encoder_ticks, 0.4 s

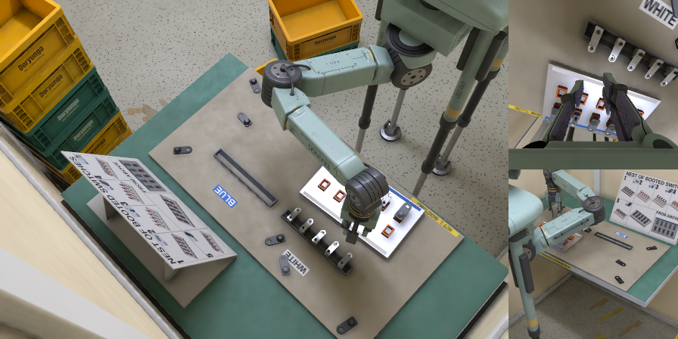R joints 33 103 -77 108 -73 98 57, 646 179 89, -1 0 -100, 35 -93 0, 32. Torso joints 619. Base. Camera 1084 375 1376, -27 -35 -90, -68 73 -8
2422,3217,1173,3274,1213,3165,2694,32,619,0,0,2048

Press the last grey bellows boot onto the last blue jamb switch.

2420,3216,1140,3133,1177,3170,2411,32,619,0,0,2048
